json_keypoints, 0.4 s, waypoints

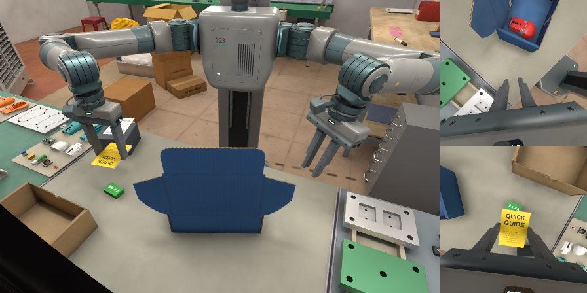R 598 -297 121, 0 0 -100, -3 -100 0, 74. L 569 280 140, 3 -17 -98, -75 -66 9, 26. Base. Camera 1077 146 595, -76 -17 -63, -21 98 -1
{"right": {"points": [598.3, -296.0, 241.4, 599.4, -249.5, 121.3, 596.8, -343.5, 121.6]}, "left": {"points": [565.8, 300.0, 258.5, 551.9, 264.4, 142.4, 586.6, 294.7, 138.2]}, "base": [0.0, 0.0, 0.000]}

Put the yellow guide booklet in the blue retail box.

{"right": {"points": [616.2, -114.4, 242.3, 611.6, -70.0, 122.2, 621.0, -159.1, 122.4]}, "left": {"points": [565.4, 300.3, 258.7, 551.5, 264.6, 142.7, 586.3, 295.0, 138.4]}}
